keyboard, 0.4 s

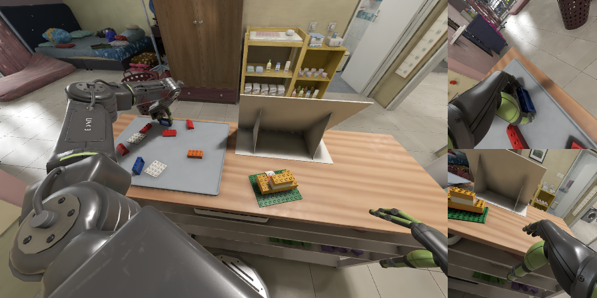R 405 437 97, -24 91 34, 24 -28 93, 96, tips 15 -12 123, 21 106 124, 4 106 125, -13 107 122, -28 104 102. L -313 471 647, 0 100 1, 95 0 -32, 40, tips 15 -9 125, 15 -84 125, 6 -44 74, -10 -40 66, -21 -39 60. Base. Head 33 47. Camera 509, 0 73 68, 100 0 0

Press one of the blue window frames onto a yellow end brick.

L> r9 s1 x17 thumb 2 -31 -6 index 3 29 -7 middle 0 0 -5 ring 0 -1 -5 little 1 0 -3
